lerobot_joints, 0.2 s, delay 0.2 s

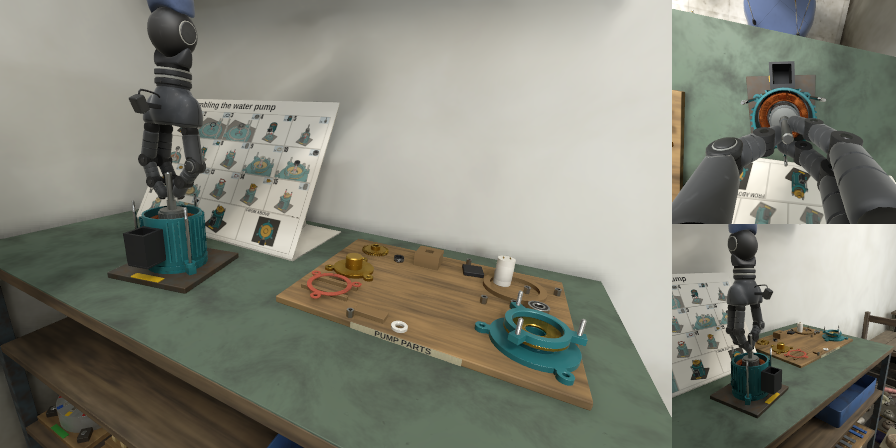R joints 95 26 -116 105 -64 2 86, 685 -66 163, -7 5 -100, 15 99 4, 0, tips 0 -10 176, 15 14 179, -15 2 174. Torso joints 889. Base. Camera 141 -498 303, 93 20 -30, 22 -97 4
{"j1.pos": 94.7, "j2.pos": 26.0, "j3.pos": -116.3, "j4.pos": 105.4, "j5.pos": -63.8, "j6.pos": 2.1, "j7.pos": 86.4, "grip.pos": 0, "thumb_x.pos": 0.0, "thumb_y.pos": -9.9, "thumb_z.pos": 176.3, "index_x.pos": 15.2, "index_y.pos": 13.6, "index_z.pos": 179.5, "middle_x.pos": -15.2, "middle_y.pos": 1.9, "middle_z.pos": 174.4, "t1.pos": 889.4, "forward.pos": 0.0, "left.pos": 0.0, "turn_left.pos": 0.0}

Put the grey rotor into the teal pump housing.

{"j1.pos": 93.5, "j2.pos": 25.7, "j3.pos": -116.9, "j4.pos": 104.5, "j5.pos": -63.0, "j6.pos": 1.3, "j7.pos": 85.8, "grip.pos": 0, "thumb_x.pos": 0.0, "thumb_y.pos": 4.3, "thumb_z.pos": 169.9, "index_x.pos": 15.2, "index_y.pos": -8.4, "index_z.pos": 168.5, "middle_x.pos": -15.2, "middle_y.pos": -2.5, "middle_z.pos": 172.4, "t1.pos": 886.5, "forward.pos": 0.0, "left.pos": 0.1, "turn_left.pos": 0.0}
